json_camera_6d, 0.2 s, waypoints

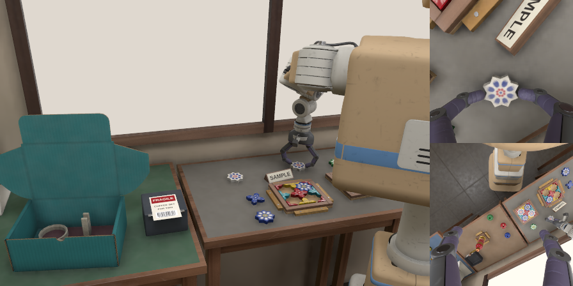R 659 -251 1058, 0 91 42, -93 -16 33, 126, tips 0 -74 146, 0 74 147. L 312 84 1518, -1 91 42, -91 -18 38, 50, tips 0 34 132, 0 -33 132. Base. Camera 732, 1 -90 -43
{"right": {"position": [0.659, -0.251, 1.058], "rotation": [-0.366, 0.394, -0.843, -0.931, -0.159, 0.329], "gripper": 0.126, "thumb": [0.000, -0.074, 0.146], "index": [0.000, 0.074, 0.147]}, "left": {"position": [0.312, 0.084, 1.518], "rotation": [-0.420, 0.381, -0.823, -0.907, -0.183, 0.379], "gripper": 0.050, "thumb": [0.000, 0.034, 0.132], "index": [0.000, -0.033, 0.132]}, "base": [0.000, 0.000, 0.000]}

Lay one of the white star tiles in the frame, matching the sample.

{"right": {"position": [0.659, -0.251, 1.058], "rotation": [-0.366, 0.395, -0.843, -0.931, -0.160, 0.329], "gripper": 0.126, "thumb": [0.000, -0.074, 0.146], "index": [0.000, 0.074, 0.147]}, "left": {"position": [0.312, 0.087, 1.519], "rotation": [-0.420, 0.383, -0.823, -0.907, -0.183, 0.378], "gripper": 0.050, "thumb": [0.000, 0.033, 0.131], "index": [0.000, -0.033, 0.132]}, "base": [0.000, 0.000, 0.000]}
